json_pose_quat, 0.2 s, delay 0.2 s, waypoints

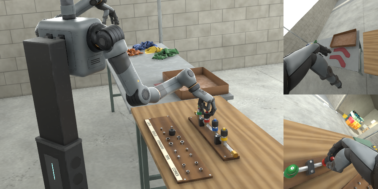R 507 -456 101, 0 -1 -100, 12 -99 1, 21, tips 13 28 123, 25 63 124, 6 67 125, -14 43 56. L 563 229 530, 0 0 -100, -100 0 0, 96, tips 17 13 122, 29 -106 123, 6 -107 125, -18 -107 121. Base. Camera -1037 -1278 841, 73 59 -34, 61 -79 -7
{"right": {"position": [0.507, -0.456, 0.101], "rotation": [0.004, 0.998, 0.059, 0.000], "gripper": 0.021, "thumb": [0.013, 0.028, 0.123], "index": [0.025, 0.063, 0.124], "middle": [0.006, 0.067, 0.125], "ring": [-0.014, 0.043, 0.056]}, "left": {"position": [0.563, 0.229, 0.530], "rotation": [0.001, 0.707, -0.707, -0.001], "gripper": 0.096, "thumb": [0.017, 0.013, 0.122], "index": [0.029, -0.106, 0.123], "middle": [0.006, -0.107, 0.125], "ring": [-0.018, -0.107, 0.121]}, "base": [0.000, 0.000, 0.000]}

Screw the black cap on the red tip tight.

{"right": {"position": [0.504, -0.459, 0.103], "rotation": [0.005, 0.978, -0.206, -0.007], "gripper": 0.006, "thumb": [0.022, 0.061, 0.109], "index": [0.024, 0.049, 0.119], "middle": [0.006, 0.049, 0.117], "ring": [-0.013, 0.043, 0.056]}, "left": {"position": [0.560, 0.230, 0.531], "rotation": [0.000, 0.707, -0.707, 0.000]}}
